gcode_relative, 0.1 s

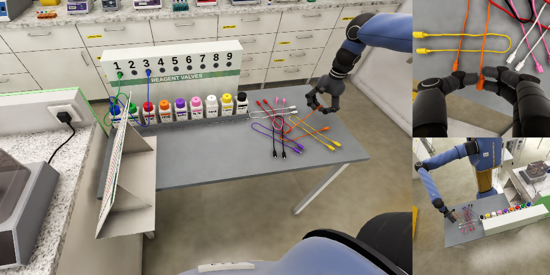R 672 -708 881, 1 0 -100, 95 32 0, 5, tips 0 -16 157, 15 10 160, -15 14 160. Base. Camera 130 -29 1508, 62 -16 -77, -25 -97 -1

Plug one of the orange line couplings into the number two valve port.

G91 G1 X-1.1 Y8.0 Z14.4 A-0.3 B-0.5 C1.4 S0.0
